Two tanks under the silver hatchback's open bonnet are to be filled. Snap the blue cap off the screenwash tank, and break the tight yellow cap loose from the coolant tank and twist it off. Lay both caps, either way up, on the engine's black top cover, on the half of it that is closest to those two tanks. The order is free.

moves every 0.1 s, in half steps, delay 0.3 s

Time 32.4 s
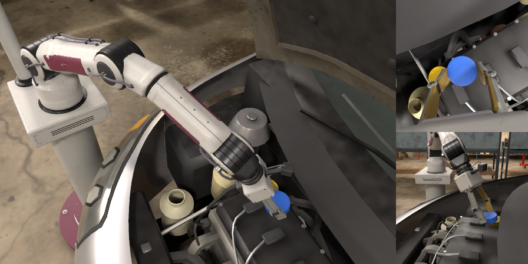C548 R562693357554584505509500400070

R510538500
R506530500
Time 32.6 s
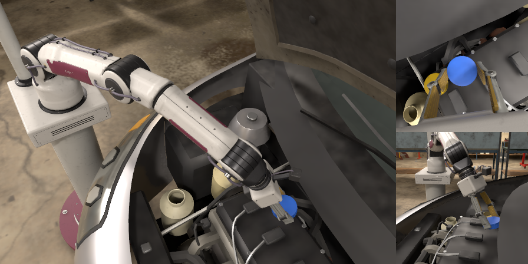C548 R566697356554584505509500400070

hold
hold
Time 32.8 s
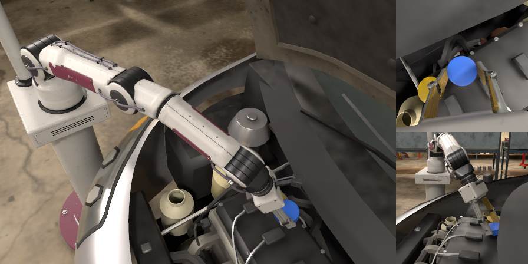C548 R568702355555583505509500400070

R500504500
hold
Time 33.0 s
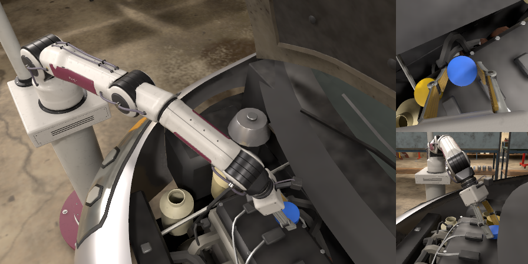C548 R569704355556583505509500400070

hold
hold
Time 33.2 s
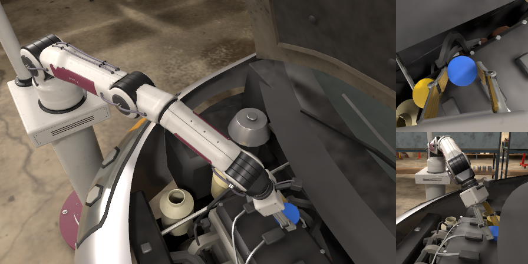C548 R569705355556583505509499400070

R500504500502500500510
R500504500502500500509
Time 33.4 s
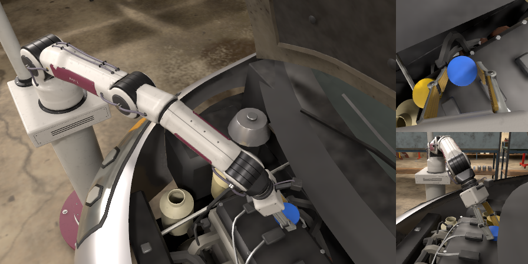C548 R569705355555583504509499400070

hold
hold
hold
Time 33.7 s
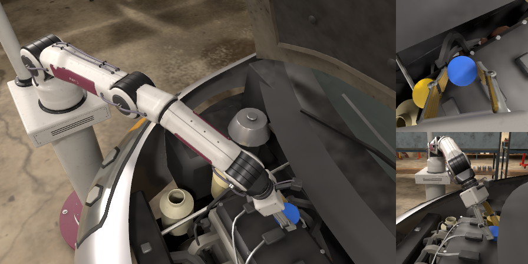C548 R569705355555583504509499400070

hold
R498494499
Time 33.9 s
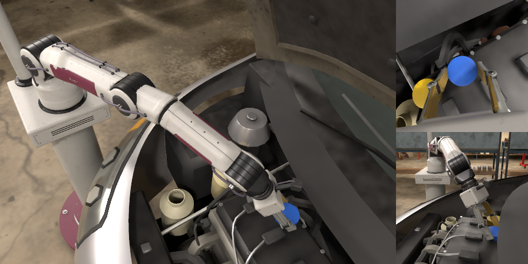C548 R569705355555583505509500400079

R494478500
R485460500500500500505
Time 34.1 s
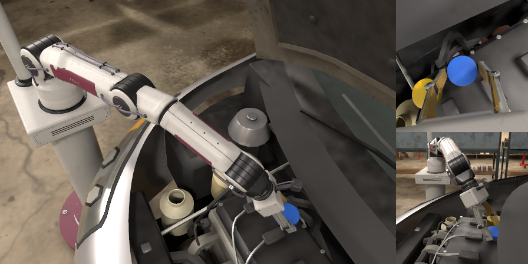C548 R569706355556583505509500400079

R469442501
R453434503
